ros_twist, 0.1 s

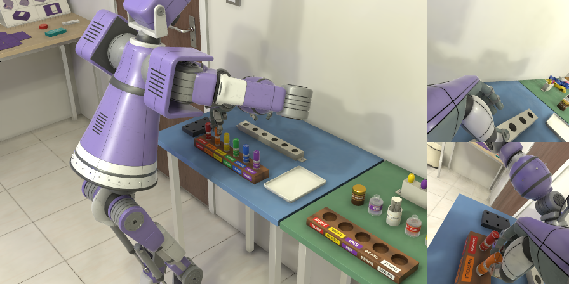R 323 18 910, 0 0 -100, 36 93 0, 12, tips 15 34 124, 25 62 125, 6 59 125, -10 43 56. L 513 -7 906, -32 -79 -53, -93 38 0, 35, tips 15 -22 124, 24 -71 125, 6 -71 125, -10 -41 66. Base. Camera -742 -1316 1868, 53 68 -51, 78 -63 -3

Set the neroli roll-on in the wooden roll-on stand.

right_twist: {linear: {x: 0.000, y: 0.000, z: 0.006}, angular: {x: 0.00, y: 0.00, z: 0.00}}
right_gripper: {position: 0.014}
right_thumb: {thumb_x: 0.001, thumb_y: -0.010, thumb_z: 0.001}
right_index: {index_x: 0.000, index_y: 0.000, index_z: 0.000}
right_middle: {middle_x: 0.000, middle_y: 0.000, middle_z: 0.000}
right_ring: {ring_x: 0.000, ring_y: 0.000, ring_z: 0.000}
left_twist: {linear: {x: 0.004, y: 0.041, z: 0.049}, angular: {x: 0.00, y: 0.00, z: 0.00}}
left_gripper: {position: 0.035}
left_thumb: {thumb_x: 0.000, thumb_y: 0.000, thumb_z: 0.000}
left_index: {index_x: 0.000, index_y: 0.000, index_z: 0.000}
left_middle: {middle_x: 0.000, middle_y: 0.000, middle_z: 0.000}
left_ring: {ring_x: 0.000, ring_y: 0.000, ring_z: 0.000}
cmd_vel: {linear: {x: 0.000, y: 0.000}, angular: {z: 0.00}}
